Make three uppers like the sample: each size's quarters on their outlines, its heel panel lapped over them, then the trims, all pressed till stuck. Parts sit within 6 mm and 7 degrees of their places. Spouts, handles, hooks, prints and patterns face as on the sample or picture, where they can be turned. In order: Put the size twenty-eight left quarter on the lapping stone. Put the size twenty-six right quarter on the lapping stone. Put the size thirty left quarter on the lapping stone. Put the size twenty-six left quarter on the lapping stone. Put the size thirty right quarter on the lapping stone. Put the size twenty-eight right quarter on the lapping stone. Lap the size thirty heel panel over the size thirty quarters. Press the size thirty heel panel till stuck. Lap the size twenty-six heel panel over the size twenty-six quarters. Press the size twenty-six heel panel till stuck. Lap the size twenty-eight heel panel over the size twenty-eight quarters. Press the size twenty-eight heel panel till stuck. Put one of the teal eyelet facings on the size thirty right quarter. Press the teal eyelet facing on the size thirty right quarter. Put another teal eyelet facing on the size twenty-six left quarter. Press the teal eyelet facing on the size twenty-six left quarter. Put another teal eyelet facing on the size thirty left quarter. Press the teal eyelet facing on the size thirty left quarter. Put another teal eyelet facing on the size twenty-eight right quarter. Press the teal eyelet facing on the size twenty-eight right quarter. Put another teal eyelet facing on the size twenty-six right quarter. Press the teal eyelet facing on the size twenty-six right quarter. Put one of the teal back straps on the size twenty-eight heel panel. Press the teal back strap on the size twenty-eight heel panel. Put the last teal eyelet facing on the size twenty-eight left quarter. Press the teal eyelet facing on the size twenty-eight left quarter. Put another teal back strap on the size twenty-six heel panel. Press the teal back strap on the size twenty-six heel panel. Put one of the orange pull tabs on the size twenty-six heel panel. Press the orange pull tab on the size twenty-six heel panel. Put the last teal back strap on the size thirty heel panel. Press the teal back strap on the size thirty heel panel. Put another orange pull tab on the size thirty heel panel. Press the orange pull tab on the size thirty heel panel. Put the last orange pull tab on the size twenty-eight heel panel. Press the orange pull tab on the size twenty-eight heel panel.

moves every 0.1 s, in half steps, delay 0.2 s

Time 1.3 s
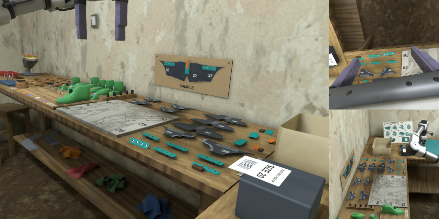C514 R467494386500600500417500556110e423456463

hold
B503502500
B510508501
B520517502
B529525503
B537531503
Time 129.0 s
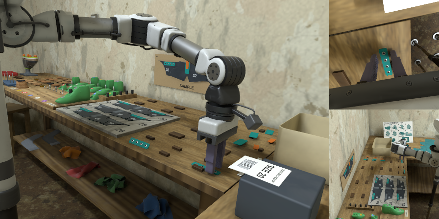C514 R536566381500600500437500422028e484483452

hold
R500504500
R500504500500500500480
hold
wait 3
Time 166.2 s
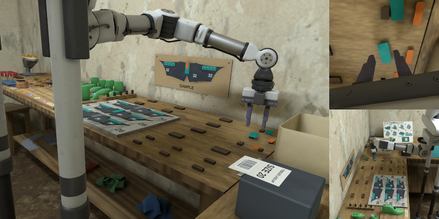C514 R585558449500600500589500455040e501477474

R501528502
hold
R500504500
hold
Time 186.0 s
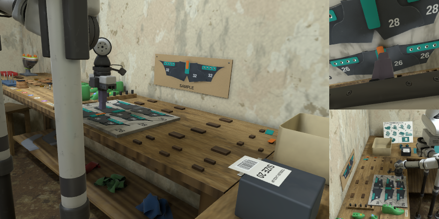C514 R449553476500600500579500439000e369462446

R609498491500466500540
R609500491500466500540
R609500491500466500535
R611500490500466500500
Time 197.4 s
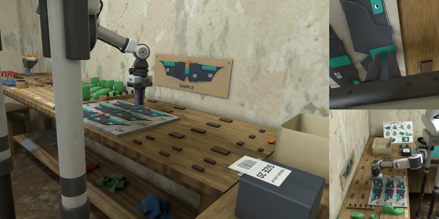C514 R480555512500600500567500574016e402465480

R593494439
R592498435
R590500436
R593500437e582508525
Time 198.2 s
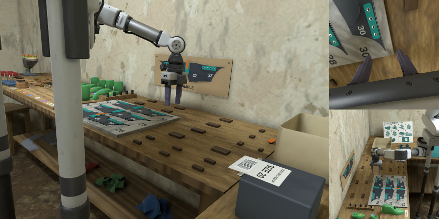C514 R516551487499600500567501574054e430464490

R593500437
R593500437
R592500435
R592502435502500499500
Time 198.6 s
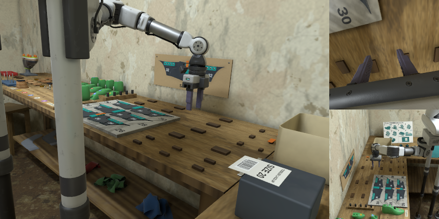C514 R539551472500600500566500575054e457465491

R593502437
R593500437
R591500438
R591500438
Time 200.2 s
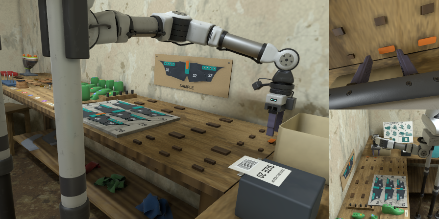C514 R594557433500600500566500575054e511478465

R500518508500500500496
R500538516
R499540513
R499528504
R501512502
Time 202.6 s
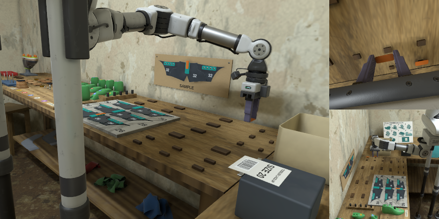C514 R574551450501600500566499575039e491471480

R410500564
R410500564
R409500562
R410500564
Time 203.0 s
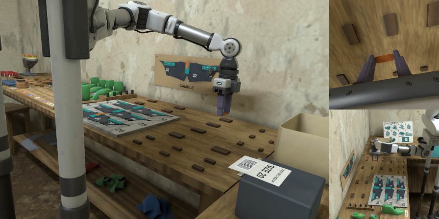C514 R554551464500600500566499575039e470468488

R410500564
R410500564
R410500564
R410500564
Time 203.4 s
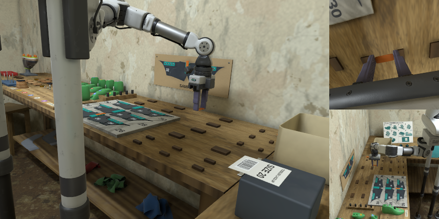C514 R534551478500600500566500575039e449465491

R410500564e405500493
R410500564
R410500564
R410500564
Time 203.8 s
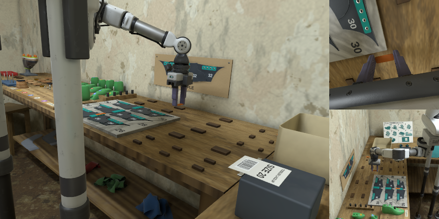C514 R515551492500600500566500575039e428464490

R410500564
R410502564
R410502564
R413510561
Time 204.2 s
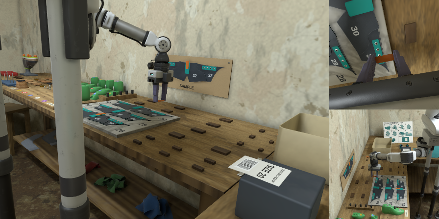C514 R495551506500600500566499575039e412464484

R422518555
R448530537
R474536520
R491526507
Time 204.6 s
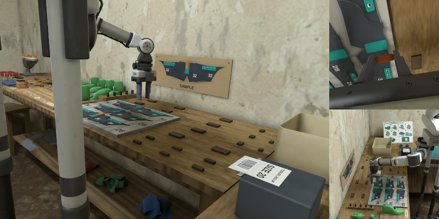C514 R479555517500600500566500575039e402466480

R499508502500500500500
hold
hold
hold
R501510498
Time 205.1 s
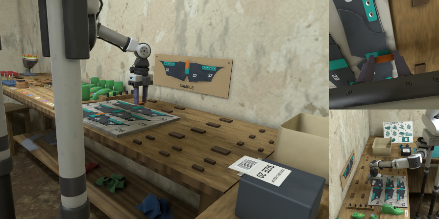C514 R478558518500600500566500575039e401468481

R501518498500502500500
R501518498
R502512499
hold
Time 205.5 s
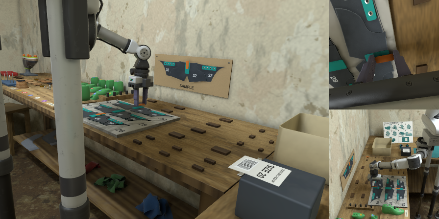C514 R478561518500600500567500574039e402470481

R500502500500500500510
R500500500500500500506
hold
hold
hold
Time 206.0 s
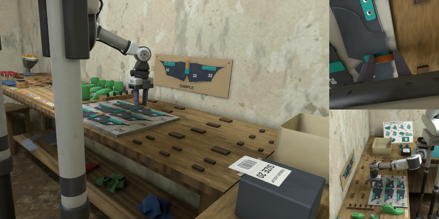C514 R478562518500600500567500574039e402470481

hold
hold
R500494500
R500490500
R501490496
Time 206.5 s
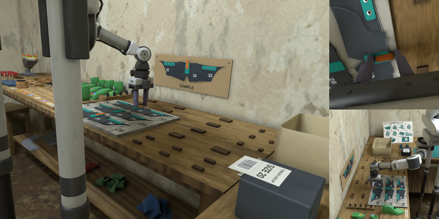C514 R478561518500600500567500574045e402470481

R502492493
hold
R501500498
R499502498500500500460
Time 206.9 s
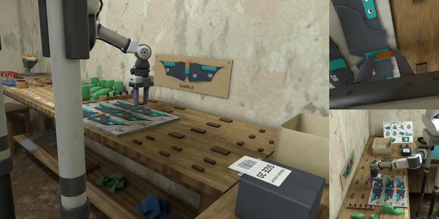C514 R479559517500600500567500575045e402469481

R500500500500500500460
R500500500500500500460
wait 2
R500500500500500500471
hold
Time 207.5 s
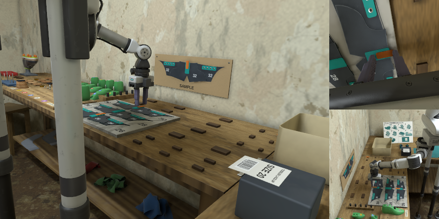C514 R479559517500600500567500575030e402469481

hold
R500502500
R500510500
R500518500
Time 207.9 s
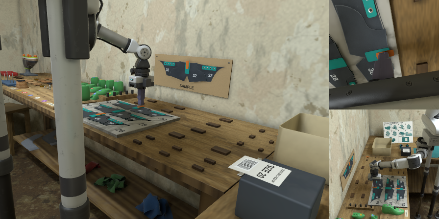C514 R479560517500600500567500575000e402469481

R500524500e502522506
R500524500
R500526500
R500526500498500501500
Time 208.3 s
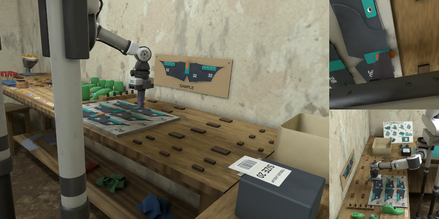C514 R479562517500600501567499574000e402471482

hold
hold
R500502500
R504478499
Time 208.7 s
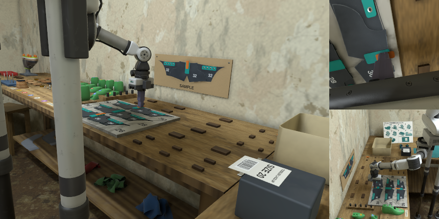C514 R479562517500600501567500574000e402471482

R526452489
R549436476500500500540
R575456463500500500540
R588480457500500500540
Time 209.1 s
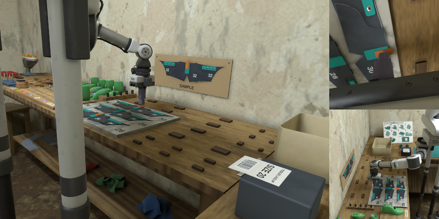C514 R483555515500600500567500574000e404466482

R595494453500500500540
R595498453500500500540
R595500453500500500535
R595502453
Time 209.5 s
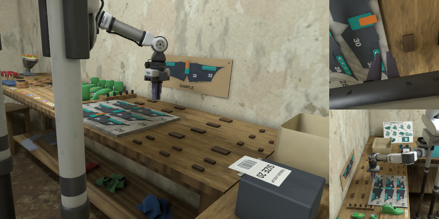C514 R501551506500600500567500574027e419464487

R596502451
R596500451
R595500453
R595500453
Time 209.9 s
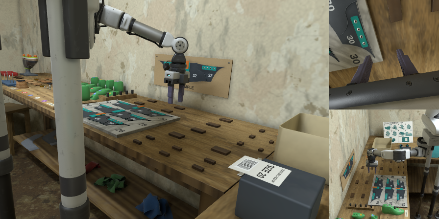C514 R522551495500600500567500574054e438465491

R595500453
R595500453
R595500453
R595500453
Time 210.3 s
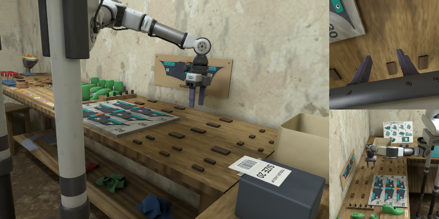C514 R543551485499600500567501574054e459468491

R595502453
R597502453
R597500453502498499500
R595500453
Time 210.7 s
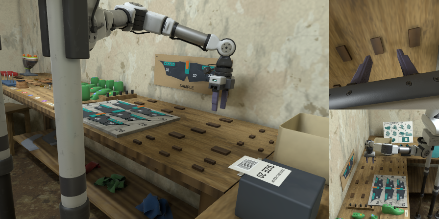C514 R564551475499600499567501574054e479471486

R595500453
R595500453
R595500453
R595502453
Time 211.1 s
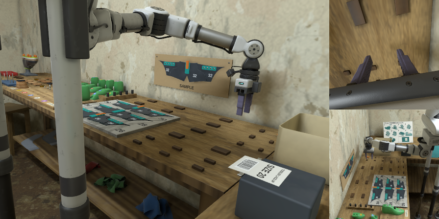C514 R584551464499600500566501575054e499475475

R591508454
R582518459
R555530474
R526534491
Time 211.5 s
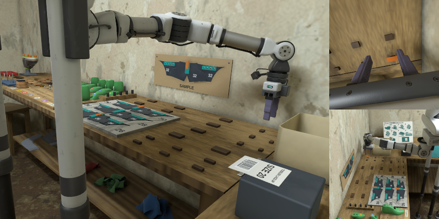C514 R604552454499600499566501575054e517482458

R508524500
hold
hold
hold
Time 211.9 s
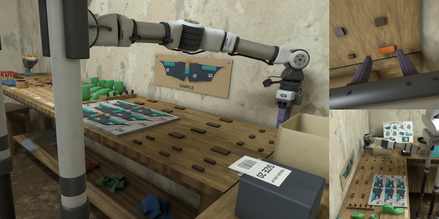C514 R610557452499600500566501575054e521486453

R502520506499500498496
R505538509
R504538507
R502526501
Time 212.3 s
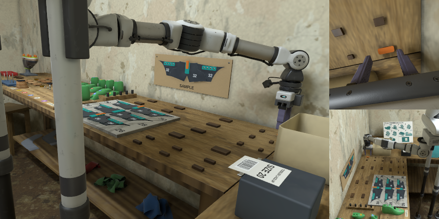C514 R610560452500600500566500575054e521488453

hold
R500504500
R500500500500500500479
hold
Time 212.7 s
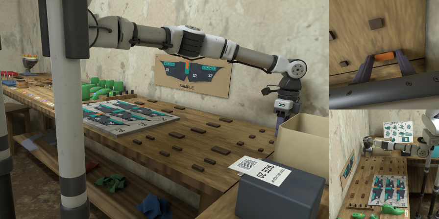C514 R611565453500600499566500575050e521490452

hold
hold
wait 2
R498476501
R493450504
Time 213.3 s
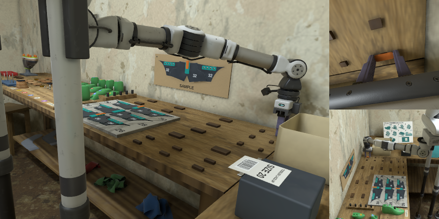C514 R611565453500600499566500575039e521490452

R466438511
R433444519
R408462527
R394482531
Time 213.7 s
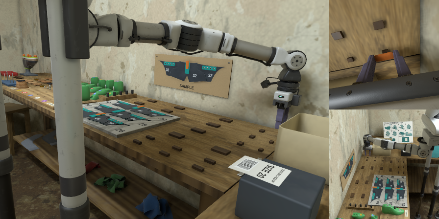C514 R606555454501600500566500575039e514481462

R391496532e405476578
R391500532
R390500530
R390500530
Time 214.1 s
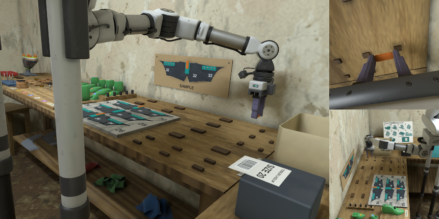C514 R584551461501600500566499575039e493474479

R391502532
R391502532
R391500532
R391500532
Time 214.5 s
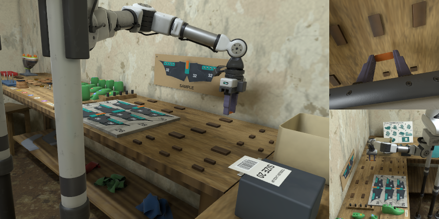C514 R560551468501600500566499575039e471469488

R391500532
R393500532
R392500530
R393500532
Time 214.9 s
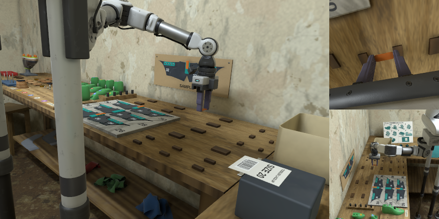C514 R539551474501600500566499575039e454465491

R393500532e391490487
R393500532e393494480
R393500532
R393500532
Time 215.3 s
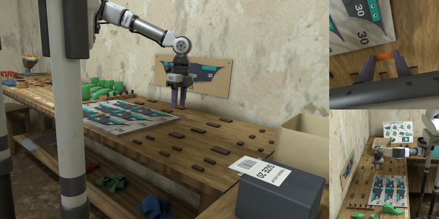C514 R513551482500600500566499575039e425461488

R393500532e400500459
R394500531e393526457
R394500531e397526450
R394502531e409512442
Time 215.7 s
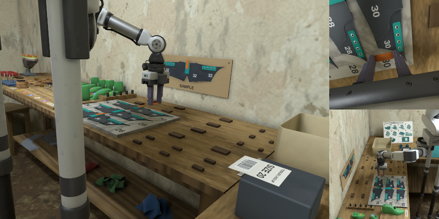C514 R490551488500600500566499575039e402462479

R396508531
R406518528
R435530520
R467536509
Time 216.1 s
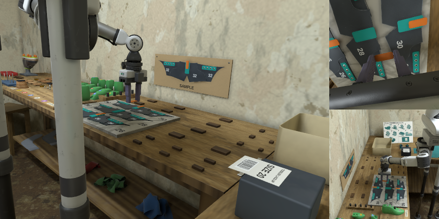C514 R467552495500600500566500575039e384464467

R490524503
hold
hold
R499510498
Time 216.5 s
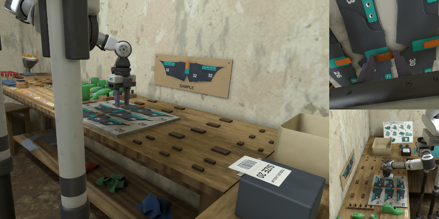C514 R461558497500600500566500575039e382467465

R499520498
R501518498
R500512500
R500506500
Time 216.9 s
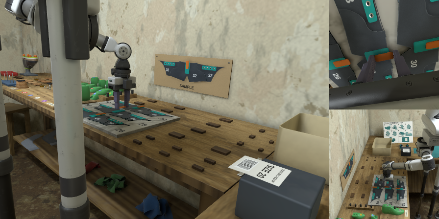C514 R460561497500600500566500575039e382468466

R500502500500500500510
R502500499498500501506
hold
R500500500
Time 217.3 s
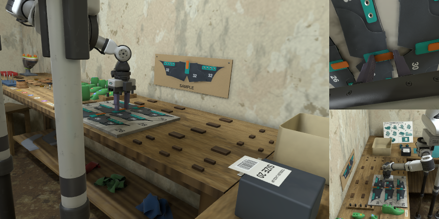C514 R460562497500600500566500575039e382469466

hold
hold
hold
R499492498
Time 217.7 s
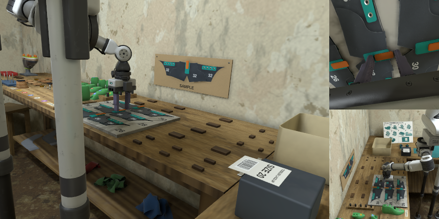C514 R460562497500600500566501575045e382469466

R498486499500500500460
R498488499502500499460
R498496499500502500469
R500500500
R501500502500500500500
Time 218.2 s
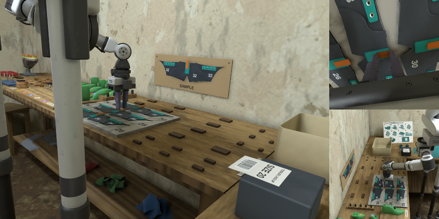C514 R460560496500600500566500575010e382467465

R500500500
R500502500
R500510500
R500518500
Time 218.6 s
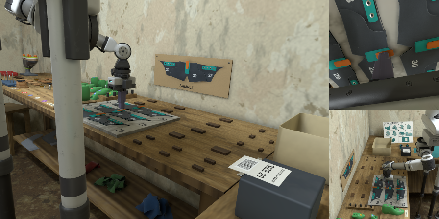C514 R460560496500600500567500575000e382468465

R500524500
R500524500
R500526500
hold
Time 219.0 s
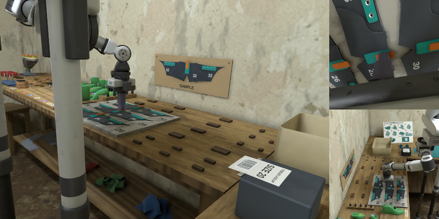C514 R460562496500600500567500575000e382469466

hold
R500504500
R500480500
R500442500
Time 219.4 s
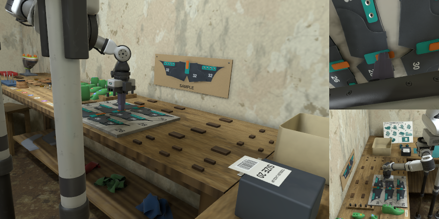C514 R460562496500600501567500575000e382469466

R497410503500500500540
R488400510500500500540e485458467
R481404515500500500540e474492468
R464414529500500500540e470502467
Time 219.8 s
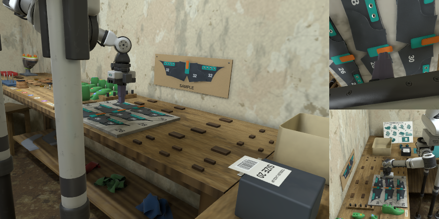C514 R460548497500600500567500575000e380460461

R447428540500500500540e476494465
R431454552500498500540
R423478559498498501540
R419492562498500501540
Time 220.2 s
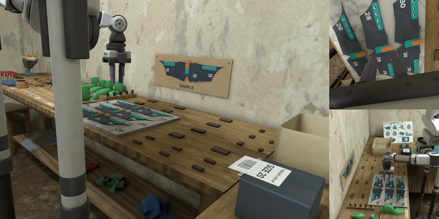C514 R453532502500600500567500574038e376460455

R418500562501500502540
R418502562502500501529
R418502562
R419500562500500500500
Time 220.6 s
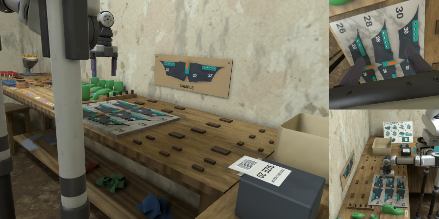C514 R433529517500600500566500575103e372462450

R419500562
R421502559
R428502555
R444500545
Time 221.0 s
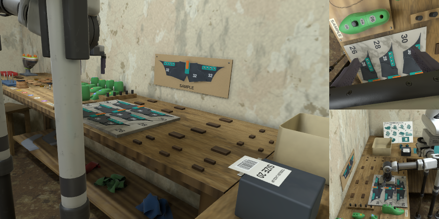C514 R416529530500600499566500575110e371466452

R461500531
R480500516
hold
hold
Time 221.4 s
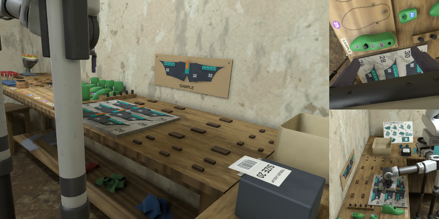C514 R405529539501600500566500575110e373467454

hold
hold
hold
hold
